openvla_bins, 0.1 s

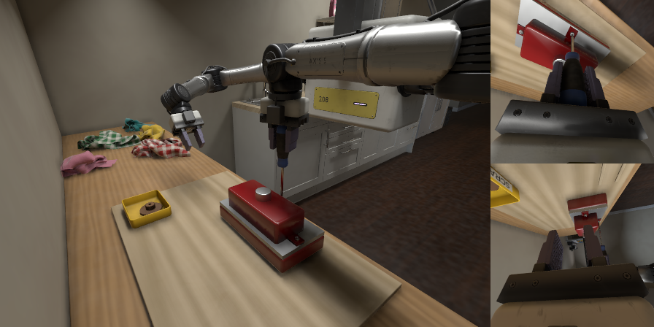R -160 -62 792, 40 89 -21, 82 -25 51, 34. L 87 -46 576, 3 92 40, 81 21 -55, 29. Base. Camera 427, -3 -92 -40

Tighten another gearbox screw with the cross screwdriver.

128 128 128 128 128 128 91 128 129 129 128 128 128 1 128 128 128
